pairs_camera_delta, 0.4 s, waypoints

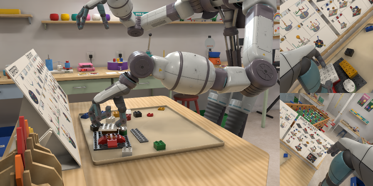R -247 -360 1434, 1 98 22, -90 10 -42, 119, tips 21 -14 152, 30 130 154, 6 130 155. L -114 116 959, 0 97 23, 100 -1 3, 31, tips 24 -23 142, 24 -93 144, 9 -55 79. Camera 390, -1 -98 -22

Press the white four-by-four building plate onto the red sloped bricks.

R: position x=+0 y=+0 z=+0 rotation rx=+0.1 ry=+0.0 rz=+0.0 thumb thumb_x=+0 thumb_y=+0 thumb_z=+0 index index_x=+0 index_y=+0 index_z=+0 middle middle_x=+0 middle_y=+0 middle_z=+0 | L: position x=+12 y=+20 z=-18 rotation rx=+0.0 ry=-7.7 rz=-1.9 grip=-15 thumb thumb_x=+1 thumb_y=-20 thumb_z=-6 index index_x=+3 index_y=+19 index_z=-6 middle middle_x=+0 middle_y=+0 middle_z=+0
